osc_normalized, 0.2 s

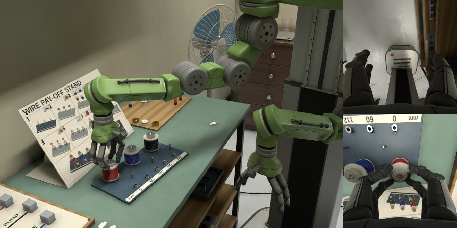R 619 -403 81, 0 0 -100, 99 11 0, 33, tips 18 -22 146, 18 27 146, -18 22 146, -18 -23 146. L 388 35 31, 0 0 -100, 0 -100 0, 126, tips 18 74 147, 18 -74 147, -18 -74 147, -18 74 147. Base. Camera 1205 430 748, -65 -61 -45, -67 74 -3

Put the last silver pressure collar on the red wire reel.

[0.000, 0.000, 0.000, 0.000, 0.000, 0.000, 0.56, 0.000, 0.000, 0.000, 0.000, -0.009, 0.000, 0.000, 0.000, 0.000, 0.000, 0.007, 0.000, 0.000, 0.000, 0.000, 0.000, 0.000, 0.000, -1.00, 0.000, 0.000, 0.000, 0.000, 0.000, 0.000, 0.000, 0.000, 0.000, 0.000, 0.000, 0.000, 0.000, 0.000, 0.000]
